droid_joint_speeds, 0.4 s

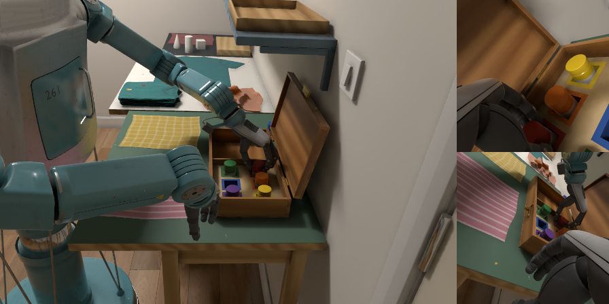R joints 75 47 -82 90 102 -53 -48, 503 -171 80, 0 0 -100, 17 98 0, 39, tips 15 20 124, 21 74 125, 4 75 125. L joints 54 30 -61 91 21 -60 48, 598 133 47, 14 -2 -99, -97 18 -15, 29, tips 15 -25 124, 22 -68 125, 4 -71 125. Torso joints 291. Base. Camera 618 -725 583, -11 86 -50, 99 15 5

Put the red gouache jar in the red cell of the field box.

[0.00, 0.00, 0.00, 0.00, 0.00, 0.00, 0.00, 0.59, 0.000, 0.000, 0.000, 0.000, 0.000, 0.000, 0.000, 0.000, 0.000, 0.07, 0.08, 0.06, 0.18, 0.12, -0.16, -0.04, 0.61, -0.001, 0.013, 0.000, 0.001, -0.011, 0.000, 0.002, -0.010, 0.000, 0.000, 0.000, 0.000, 0.000]
